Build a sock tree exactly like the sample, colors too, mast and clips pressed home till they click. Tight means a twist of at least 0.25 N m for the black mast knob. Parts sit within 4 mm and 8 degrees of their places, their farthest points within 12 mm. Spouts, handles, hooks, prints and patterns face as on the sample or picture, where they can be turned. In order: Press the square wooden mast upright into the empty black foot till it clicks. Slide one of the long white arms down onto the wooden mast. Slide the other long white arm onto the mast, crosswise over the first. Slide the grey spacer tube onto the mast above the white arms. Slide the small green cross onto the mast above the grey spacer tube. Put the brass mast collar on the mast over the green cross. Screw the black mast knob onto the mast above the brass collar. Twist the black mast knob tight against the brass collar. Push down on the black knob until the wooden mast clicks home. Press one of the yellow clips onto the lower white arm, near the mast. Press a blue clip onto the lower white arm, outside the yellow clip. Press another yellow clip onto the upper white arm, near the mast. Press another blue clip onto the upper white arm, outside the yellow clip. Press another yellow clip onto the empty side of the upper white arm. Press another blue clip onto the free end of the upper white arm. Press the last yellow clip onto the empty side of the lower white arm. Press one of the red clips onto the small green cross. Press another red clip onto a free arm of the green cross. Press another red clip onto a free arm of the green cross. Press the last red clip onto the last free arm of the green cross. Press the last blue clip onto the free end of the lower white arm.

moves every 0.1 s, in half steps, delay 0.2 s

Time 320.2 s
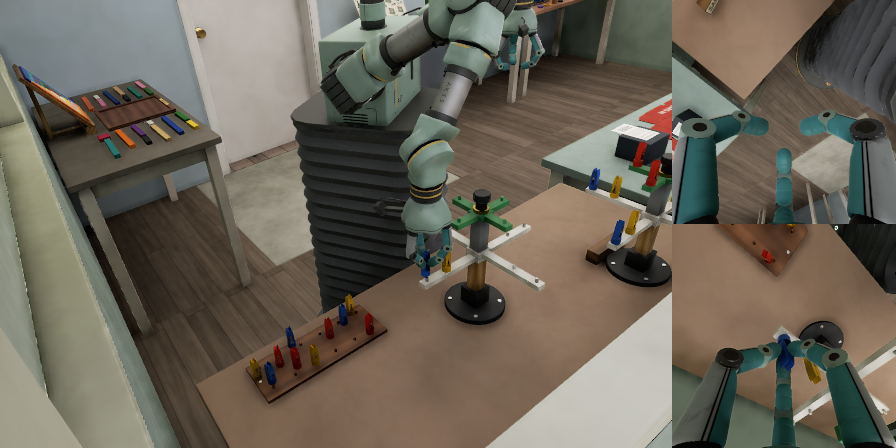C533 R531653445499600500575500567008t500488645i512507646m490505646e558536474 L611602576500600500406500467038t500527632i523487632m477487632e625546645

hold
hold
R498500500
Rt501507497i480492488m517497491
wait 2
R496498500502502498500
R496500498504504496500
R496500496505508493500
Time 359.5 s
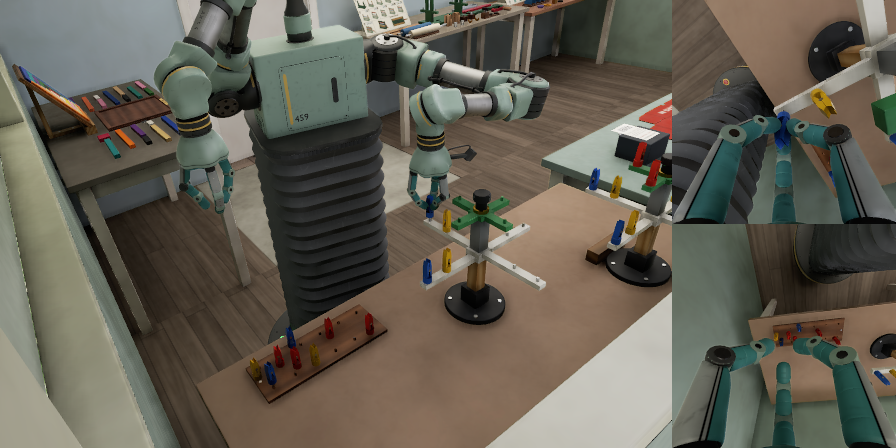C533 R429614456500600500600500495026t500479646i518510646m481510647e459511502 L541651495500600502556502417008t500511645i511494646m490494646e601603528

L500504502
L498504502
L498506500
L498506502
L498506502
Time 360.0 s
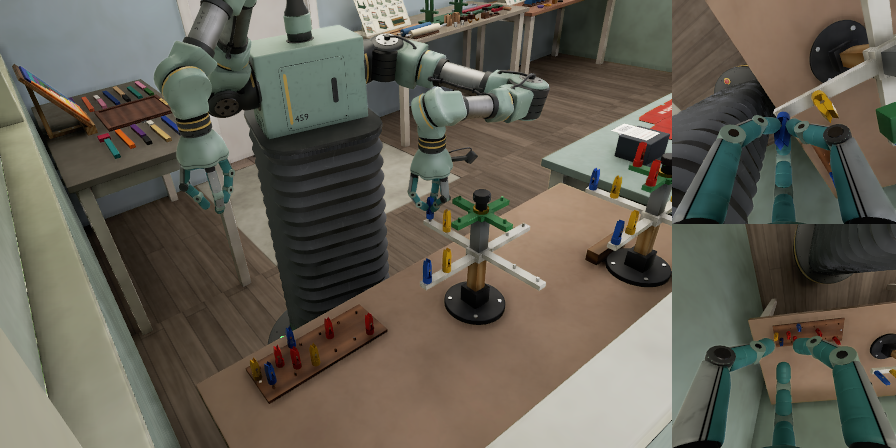C533 R429614456500600500600500495026t500479646i518510646m481510647e459511502 L542652495499600503556503417008t500511645i511493646m490493645e602604529

L498504502
hold
hold
hold
L498506502
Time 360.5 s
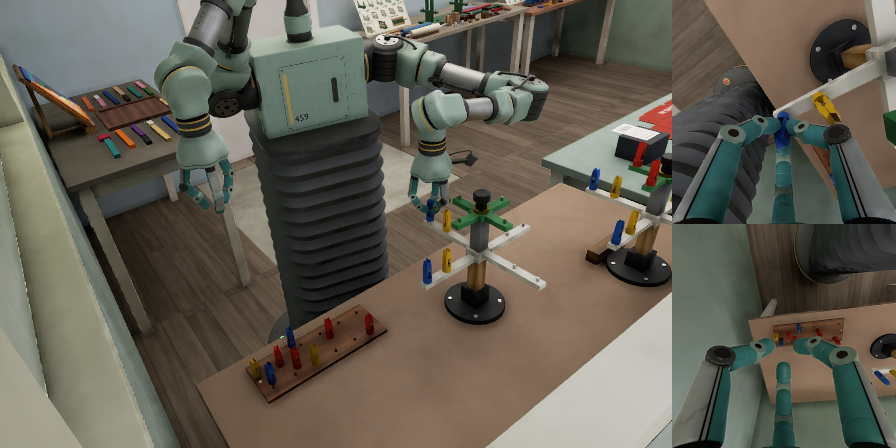C533 R429614456500600500600500495026t500479646i518510646m481510647e459511502 L542654495499600503556503417008t500511645i511493646m490493645e602605529

L498516502
L498524502
L498526502
L498526502t500491495m521508488
L498524502t500491495i480510488m518511488
Lm518511489
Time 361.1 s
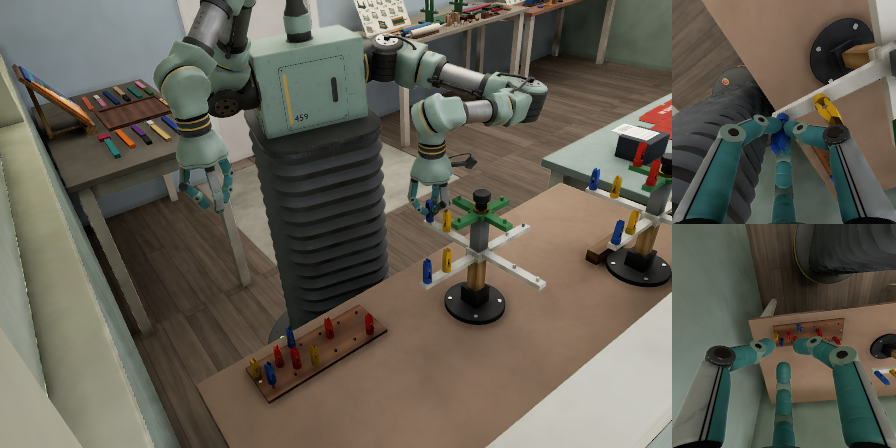C533 R429614456500600500600500495026t500479646i518510646m481510647e459511502 L542656495499600502556502417005t500508643i511495644m490494644e601607529

hold
hold
L498522504
L498526504
L500528504
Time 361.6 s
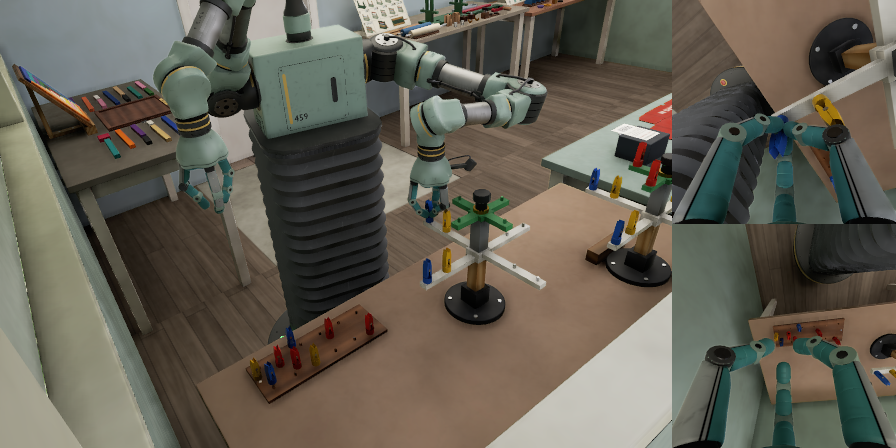C533 R429614456500600500600500495026t500479646i518510646m481510647e459511502 L542657494500600501556501417004t500507642i512497644m490496644e601607529

L500530504
L500532504
hold
hold
L501534506
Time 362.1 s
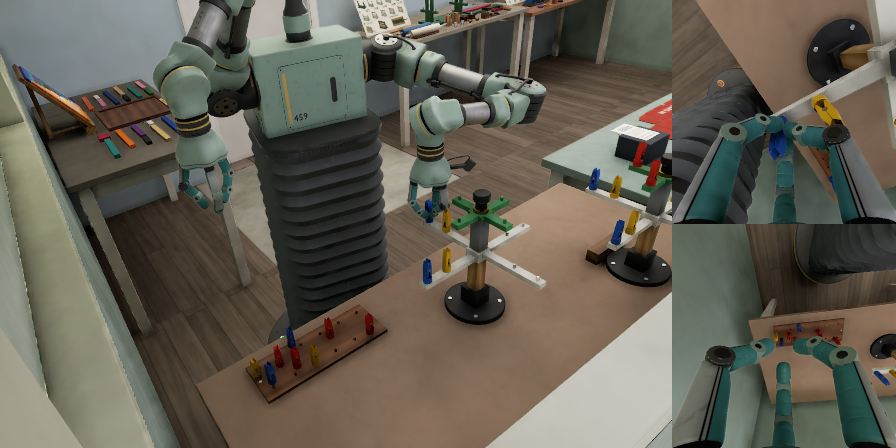C533 R429614456500600500600500495026t500479646i518510646m481510647e459511502 L542657494500600499556499417003t500507642i512498644m490496644e601607530

L501536506
L501538506
hold
L501536506
hold
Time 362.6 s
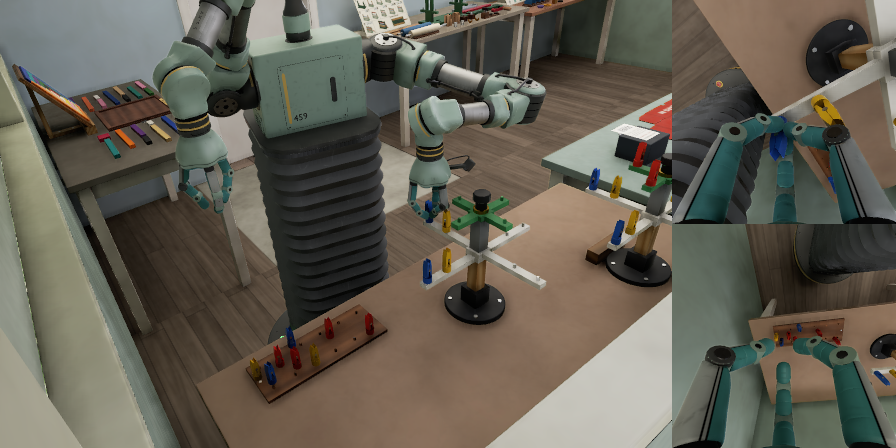C533 R429614456500600500600500495026t500479646i518510646m481510647e459511502 L542658494501600498556498417003t500507642i512499644m490497644e601607530

hold
L501526506
L501516506
L501506506
L501496506
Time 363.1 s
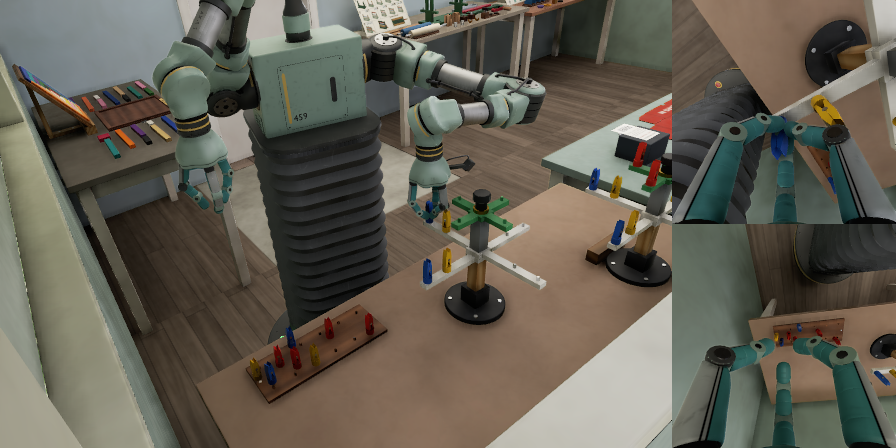C533 R429615456500600500600500495026t500479646i518510646m481510647e459511502 L542658494501600498556498417004t500507642i512499644m490498644e601607529

L501488506
L499482506
L499482506
hold
Lt500490494m520507487
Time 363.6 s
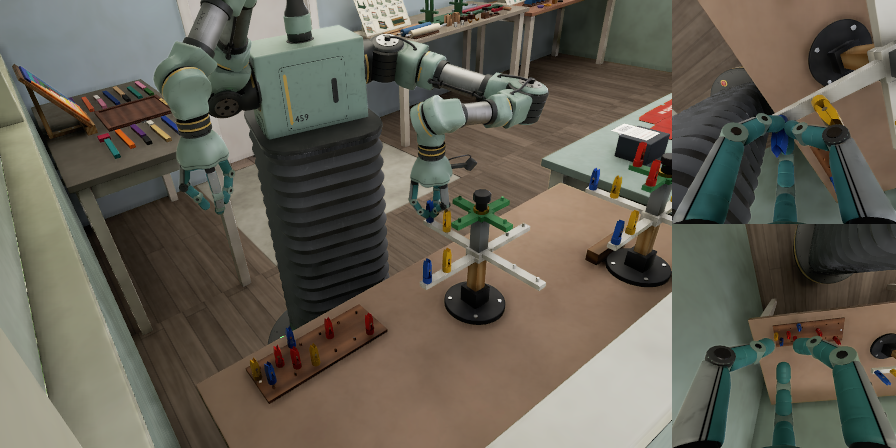C533 R430615456500600500600500495026t500479646i518510646m481510647e459511502 L542656494500600502555502417005t500508643i511499645m489498645e601606529

hold
L496486504i481506488
Lt500492496i485505492m515506491
Lt500497499i495501498m505502498
L496484504t500501500i500499500m499500500
Lt500502500i502498500m498498500
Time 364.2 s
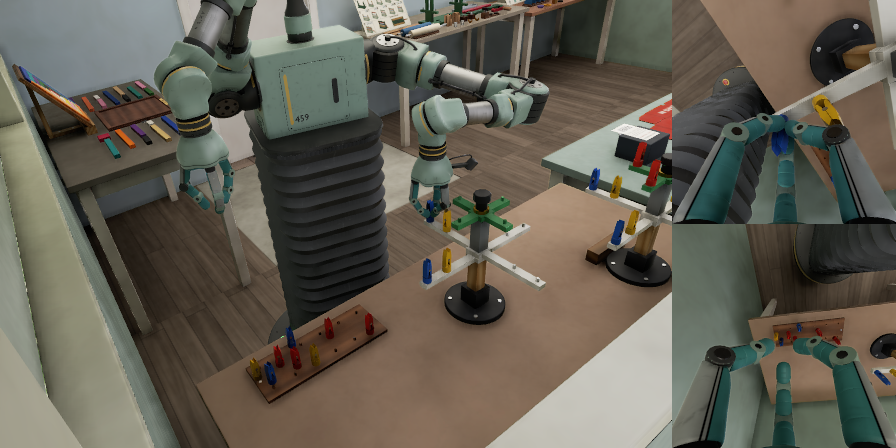C533 R430614456500600500600500495026t500479646i518510646m481510647e459511503 L542656495499600503555503417005t500509644i512500645m489498645e602606529

L496486502t500503499i503498500m498498499
L498474502t500503499i504497500m498497499
L498456500t500506501i504495501m495494501
L504436502t500508502i503494501m496494501
L511424505t500505502i502494501
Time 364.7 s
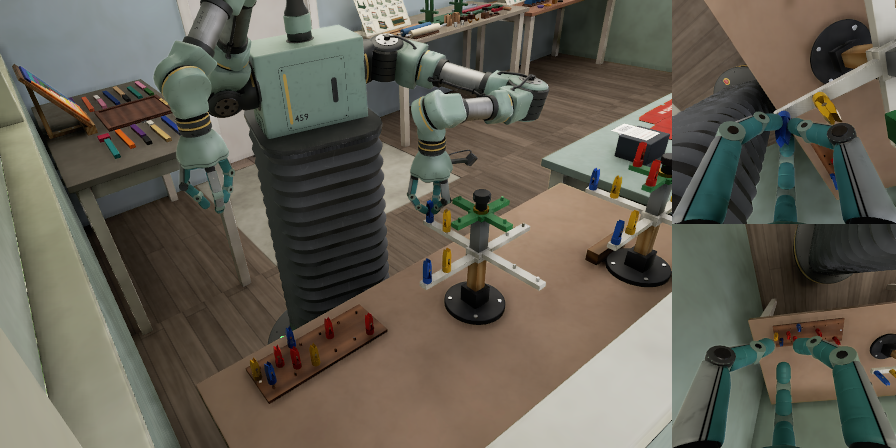C533 R429614456500600500600500495026t500479646i518510646m481510647e459511502 L542653495499600503556503417014t500514644i515497645m486496645e602605529

L523418511498500498500t500503501
L536416516
L555416522498502498500
L567418525498502500500i501499500
L582418529498502500500m500499500
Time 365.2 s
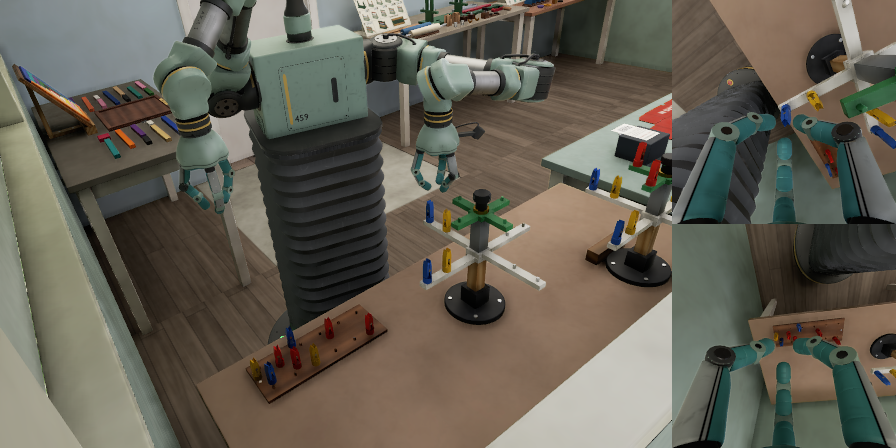C533 R429615456500600500600500495026t500479646i518510646m481510647e459511502 L547637496500600502555502417025t500521646i518490646m482490646e604594530

L590418528
L588424528498500498500
L577434524
L556450518
L538464512
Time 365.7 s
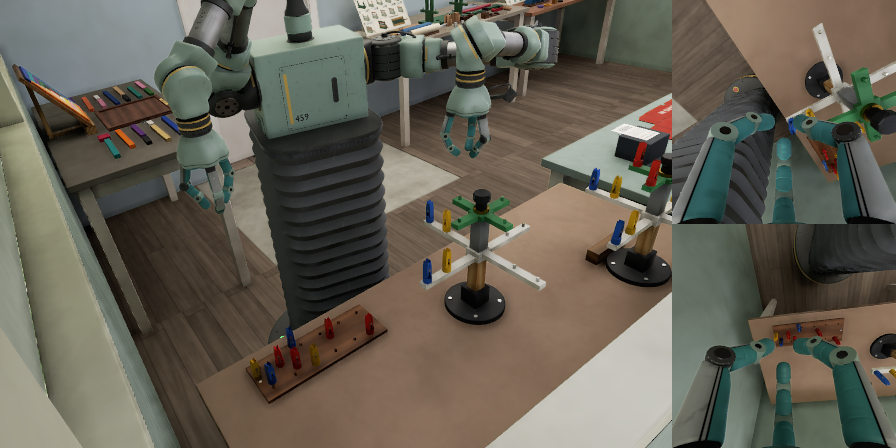C533 R430614456500600500600500495026t500479646i518510646m481510647e459511502 L565620502500600500555500416026t500521646i519490646m482490646e612582547

L519480506
hold
L500496502500500500500
hold
hold
